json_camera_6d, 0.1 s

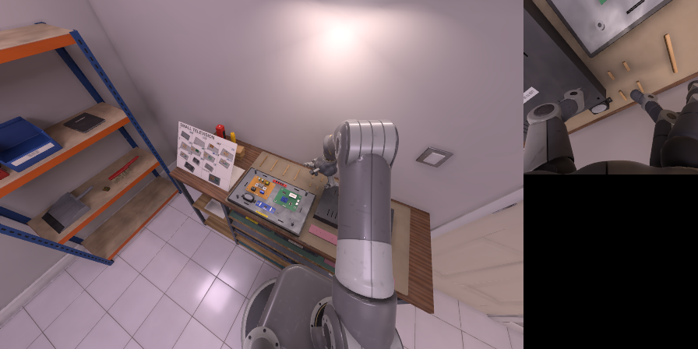R 335 26 977, 8 55 83, -43 -73 53, 71, tips 0 -49 176, 30 124 157, 0 46 178, -30 124 157. Base. Head 28 52. Camera 1743, 0 -62 -79
{"arm": {"position": [0.335, 0.026, 0.977], "rotation": [-0.900, 0.399, -0.174, -0.427, -0.732, 0.531], "gripper": 0.071, "thumb": [0.000, -0.049, 0.176], "index": [0.030, 0.124, 0.157], "middle": [0.000, 0.046, 0.178], "ring": [-0.030, 0.124, 0.157]}, "base": [0.000, 0.000, 0.000], "head": [0.488, 0.907]}

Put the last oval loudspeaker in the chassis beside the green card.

{"arm": {"position": [0.380, 0.023, 0.988], "rotation": [-0.770, 0.568, -0.291, -0.634, -0.630, 0.448], "gripper": 0.071, "thumb": [0.000, -0.049, 0.176], "index": [0.030, 0.124, 0.157], "middle": [0.000, 0.045, 0.178], "ring": [-0.030, 0.124, 0.157]}, "base": [0.000, 0.000, 0.000], "head": [0.485, 0.907]}
